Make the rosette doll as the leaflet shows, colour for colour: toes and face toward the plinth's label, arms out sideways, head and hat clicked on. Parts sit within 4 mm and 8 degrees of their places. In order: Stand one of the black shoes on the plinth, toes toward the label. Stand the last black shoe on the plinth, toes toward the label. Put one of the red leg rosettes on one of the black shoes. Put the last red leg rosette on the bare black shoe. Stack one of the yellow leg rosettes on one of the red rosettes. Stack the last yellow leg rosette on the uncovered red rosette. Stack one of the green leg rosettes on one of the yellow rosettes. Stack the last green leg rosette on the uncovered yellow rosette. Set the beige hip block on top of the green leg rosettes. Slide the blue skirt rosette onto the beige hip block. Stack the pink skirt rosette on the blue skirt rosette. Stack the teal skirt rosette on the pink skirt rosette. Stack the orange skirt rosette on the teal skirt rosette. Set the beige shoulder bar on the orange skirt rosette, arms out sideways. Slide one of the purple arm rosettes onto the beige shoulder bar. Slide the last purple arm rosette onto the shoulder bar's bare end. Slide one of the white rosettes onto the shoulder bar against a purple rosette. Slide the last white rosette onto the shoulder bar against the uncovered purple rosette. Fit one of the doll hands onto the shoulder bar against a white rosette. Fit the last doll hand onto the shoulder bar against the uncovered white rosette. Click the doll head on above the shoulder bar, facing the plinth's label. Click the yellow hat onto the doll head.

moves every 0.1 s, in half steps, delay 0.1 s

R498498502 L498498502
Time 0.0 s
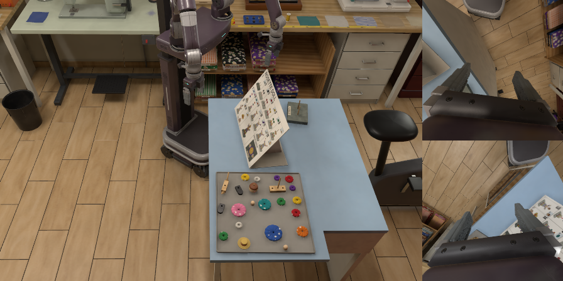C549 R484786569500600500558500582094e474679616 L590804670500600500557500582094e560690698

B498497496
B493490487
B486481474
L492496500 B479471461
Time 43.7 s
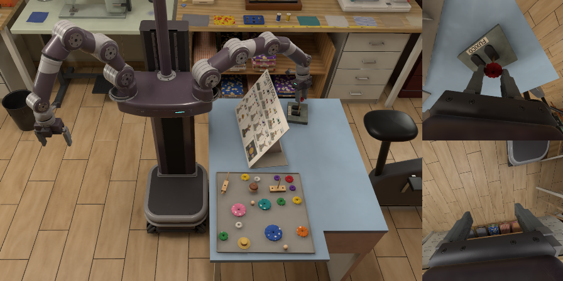C549 R344785494500600500600500501094e376679529 L626823607512598482582500558039e567728593

L498532498
L498542500
L500544500
L500536498
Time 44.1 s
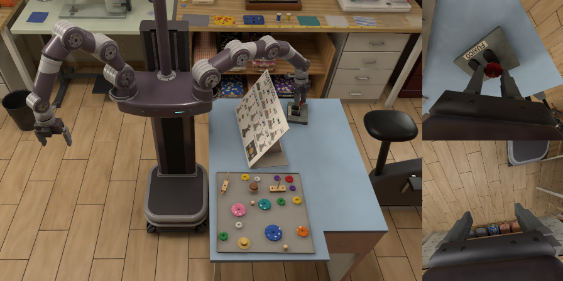C549 R344785494500600500600500501094e376679529 L626832607512598482582501558039e568734594

L500524498
hold
L498502500
L498498500
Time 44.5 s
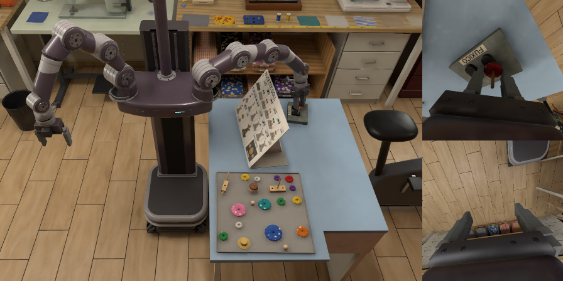C549 R344785494500600500600500501094e376679529 L626835607513598482582500558039e568737594

hold
L498498498500500500514
L498498498500500500509
hold
hold
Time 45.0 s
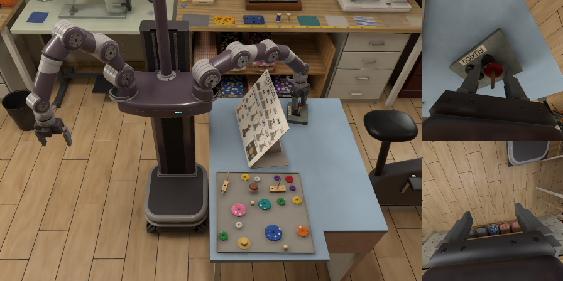C549 R344785494500600500600500501094e376679529 L626835607513598482582500558048e568737594

L500496500
L500484500
L500468498
L500444488500492500500
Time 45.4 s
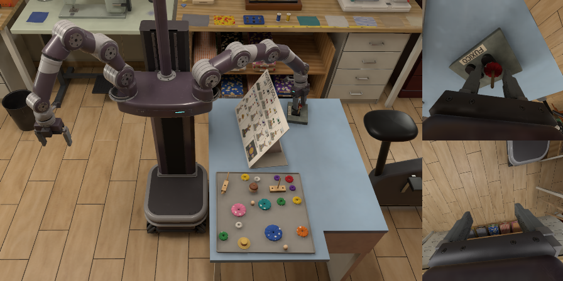C549 R344785494500600500600500501094e376679529 L626833607513598482582500558048e568735594

Re500502500 L499426474500482500503e496422482
L500424443500464500500
L503434414498448502500
L505448397496436503500
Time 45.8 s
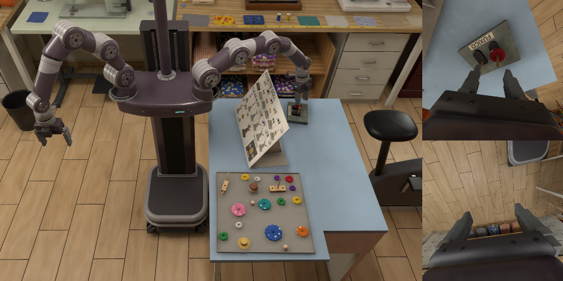C549 R344785494500600500600500501094e376679529 L626820599516598485569500572051e567718586

L508456392496434501500
L512466389496436501500
L516474389494438499503
L522484389492442500500
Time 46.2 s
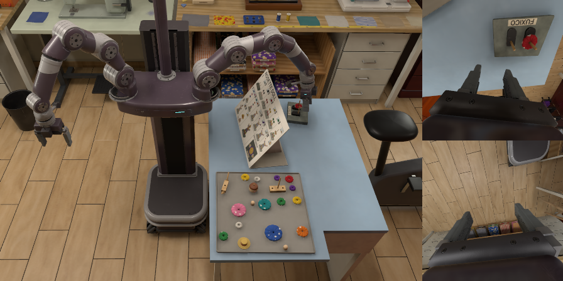C549 R344785494500600500600500501094e376679529 L629811577521597492530502595051e566708571

L528490388492444500500
L530498388490448502500
L532502389490452500500
L535506393492456500500
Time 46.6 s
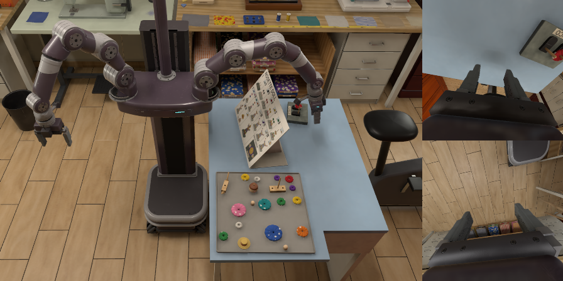C549 R344785494500600500600500501094e376679529 L636810551523597496487508599054e569711557

L537510392492456500504
L536514395490456502500
L529516392490456502500
L516520390492452502500
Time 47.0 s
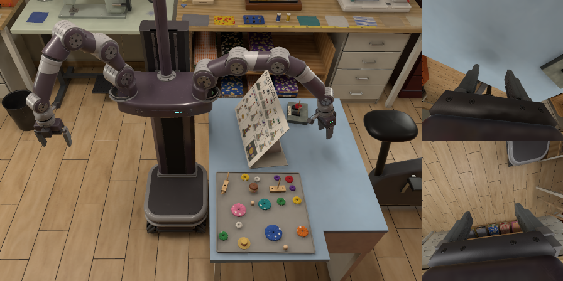C549 R344785494500600500600500501094e376679529 L642813531522597498460511591058e572722544

L498526392493446504500
L468530404495442505500
L440532416499438506504
L416532438502440508500
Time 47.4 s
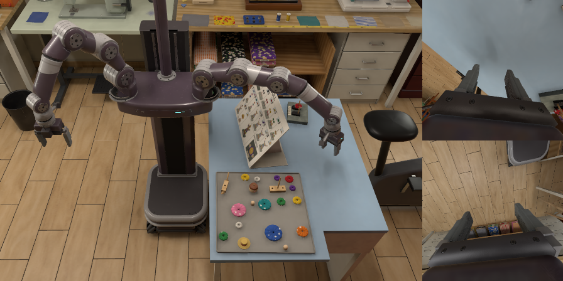C549 R344785494500600500600500501094e376679529 L640819510519598503428512568058e570732530

L399530457504446507500
L388528474506452507500
L384526483508454509500
L389528484508456509500
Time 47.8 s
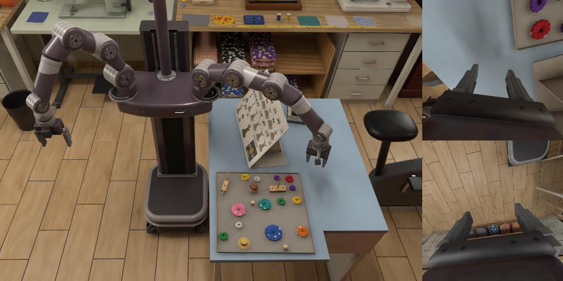C549 R344785494500600500600500501094e376679529 L619825501511599513407506537062e564727521

L394530481509460506503
L412530477507468505500
L434526475505476503500
L461520479503488504500
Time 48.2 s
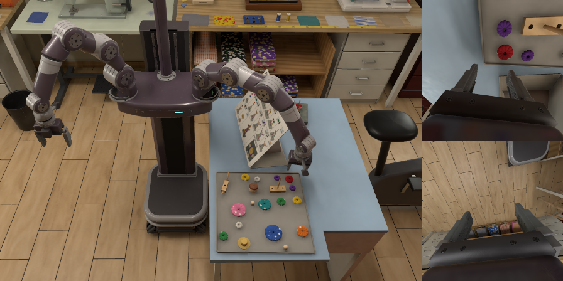C549 R344785493500600500600500501094e376679529 L598832495503598521400501510065e558727514

L483514485
L496506491
L498502498500498500500
hold
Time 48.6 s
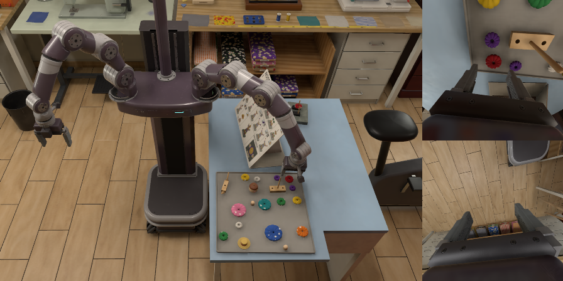C549 R344785494500600500600500501094e376679529 L596835493502598522400500508065e557730512

hold
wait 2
L501498504
L501498506
hold
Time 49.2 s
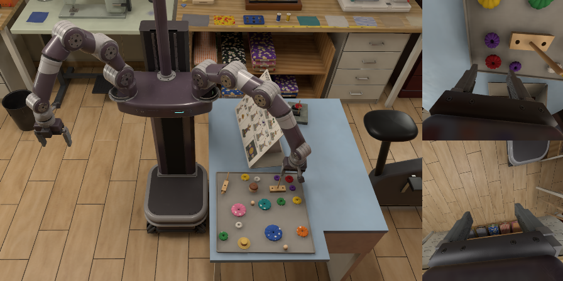C549 R344785494500600500600500501094e376679529 L596835493502598522400500507065e557730512

hold
hold
L498508500500500500491
L498518500500500500488
L500526500
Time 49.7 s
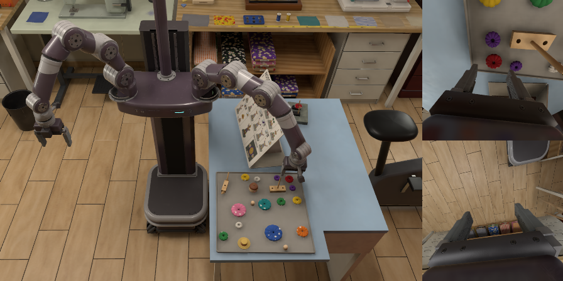C549 R344785494500600500600500501094e376679529 L596836493502598522400500507053e557732512

L500526500
L498522502
L498514502
hold
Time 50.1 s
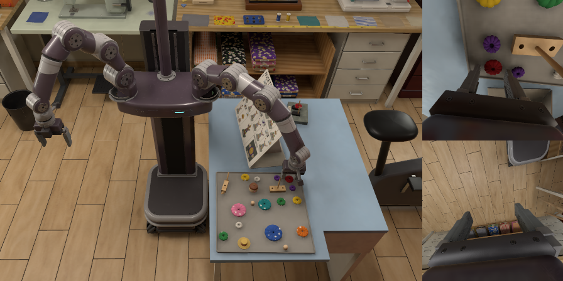C549 R344785494500600500600500501094e376679529 L596841493501598522400500507053e558736512

hold
L500498502500500500479
hold
hold
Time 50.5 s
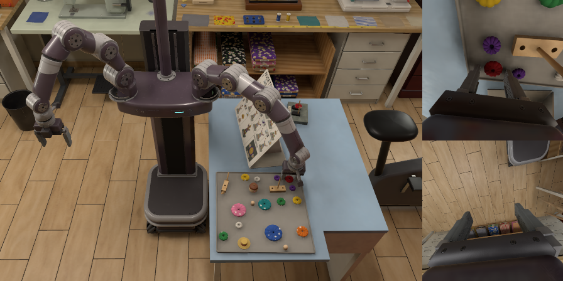C549 R344785494500600500600500501094e376679529 L596842493501598522400500507039e558736512

L498498500
L498496500
L498486502
L499472504500500500490
L502448508
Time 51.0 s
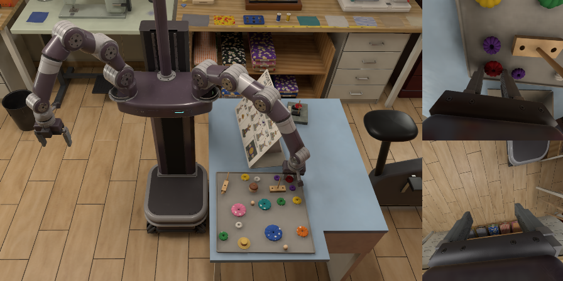C549 R344785494500600500600500501094e376679529 L596840493502598522400500507039e558734512

L506428517500498502500
L517420541
L526428568501496506500
L536446586501494506500
